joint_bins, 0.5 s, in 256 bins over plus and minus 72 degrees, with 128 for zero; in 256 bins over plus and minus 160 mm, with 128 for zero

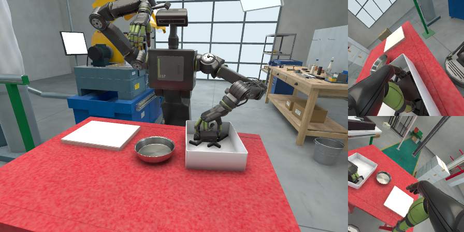R joints 142 29 -86 108 -74 96 -100, 357 -57 390, 0 0 -100, 100 0 0, 96, tips 15 -12 123, 21 106 124, 4 106 125, -13 107 122, -28 104 102. L joints 50 57 -44 94 99 -78 -53, 465 265 34, 0 0 -100, -20 98 0, 65, tips 15 -6 125, 24 -86 126, 6 -86 125, -10 -40 66, -22 -39 60. Torso joints 459. Camera 1216 278 399, -91 -20 -36, -22 97 1

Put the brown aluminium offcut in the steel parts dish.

128 128 128 128 128 128 128 255 128 128 128 128 128 128 128 128 128 128 128 128 128 128 128 128 128 128 128 128 128 128 119 129 119 127 127 134 128 128 132 127 128 128 125 129 128 125 128
